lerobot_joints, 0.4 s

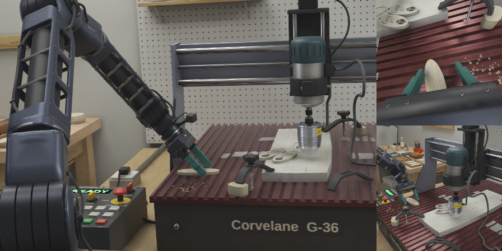R joints -110 45 -27 94 -31 47 111, 276 699 25, 66 2 -75, 2 -100 -1, 76. Camera 649 -1023 527, -23 95 -21, 97 22 -6
{"j1.pos": -109.7, "j2.pos": 45.5, "j3.pos": -27.4, "j4.pos": 93.7, "j5.pos": -30.6, "j6.pos": 47.4, "j7.pos": 110.6, "grip.pos": 69}

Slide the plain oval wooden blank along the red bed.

{"j1.pos": -110.5, "j2.pos": 45.8, "j3.pos": -26.7, "j4.pos": 92.7, "j5.pos": -31.1, "j6.pos": 47.0, "j7.pos": 109.7, "grip.pos": 69}
